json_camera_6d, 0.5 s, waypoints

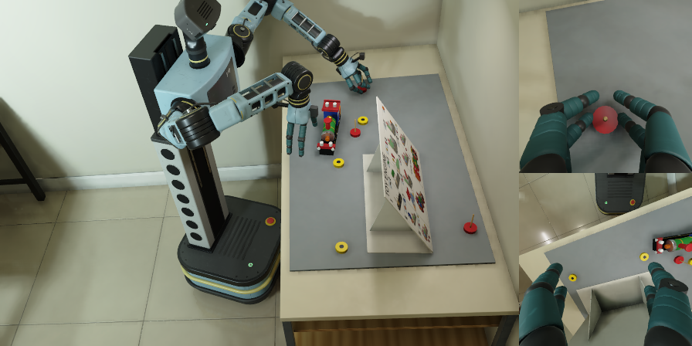R 128 -110 1654, 12 68 72, 36 -71 60, 112, tips 19 -66 131, 19 66 131, -19 66 131, -19 -66 131. L 417 -346 2187, 70 63 34, -35 71 -61, 18, tips 19 18 129, 19 -16 129, -19 -25 131, -19 24 131. Base. Camera 2213, -13 -68 -72
{"right": {"position": [0.128, -0.110, 1.654], "rotation": [-0.923, -0.189, 0.334, 0.363, -0.709, 0.604], "gripper": 0.112, "thumb": [0.019, -0.066, 0.131], "index": [0.019, 0.066, 0.131], "middle": [-0.019, 0.066, 0.131], "ring": [-0.019, -0.066, 0.131]}, "left": {"position": [0.417, -0.346, 2.187], "rotation": [0.627, -0.302, -0.718, -0.349, 0.715, -0.606], "gripper": 0.018, "thumb": [0.019, 0.018, 0.129], "index": [0.019, -0.016, 0.129], "middle": [-0.019, -0.025, 0.131], "ring": [-0.019, 0.024, 0.131]}, "base": [0.000, 0.000, 0.000]}

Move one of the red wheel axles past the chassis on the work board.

{"right": {"position": [0.128, -0.110, 1.654], "rotation": [-0.923, -0.186, 0.337, 0.363, -0.709, 0.604], "gripper": 0.112, "thumb": [0.019, -0.066, 0.131], "index": [0.019, 0.066, 0.131], "middle": [-0.019, 0.066, 0.131], "ring": [-0.019, -0.066, 0.131]}, "left": {"position": [0.415, -0.355, 2.175], "rotation": [0.630, -0.298, -0.718, -0.358, 0.708, -0.608], "gripper": 0.013, "thumb": [0.019, 0.016, 0.128], "index": [0.019, -0.012, 0.127], "middle": [-0.019, -0.011, 0.127], "ring": [-0.019, 0.012, 0.127]}, "base": [0.000, 0.000, 0.000]}
